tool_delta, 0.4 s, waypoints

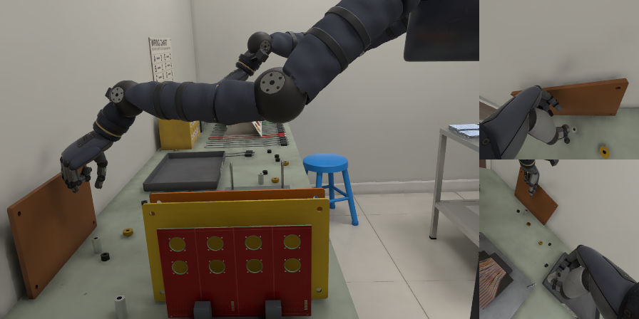R -42 204 1115, 0 100 0, -98 0 -17, 4, tips 16 34 124, 16 61 125, 6 45 62, -10 43 55, -22 42 51. L -349 281 792, -10 97 23, 91 0 41, 18, tips 15 -23 124, 16 -70 125, 6 -44 74, -10 -40 66, -21 -39 60. Base. Camera 448, -1 29 96, 100 5 0

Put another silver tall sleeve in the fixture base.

R499500508500500500496t500511497i502488496m500500500r500500500l500500500 L498500507500500500499t500500500i500500500m500500500r500500500l500500500 B500500500
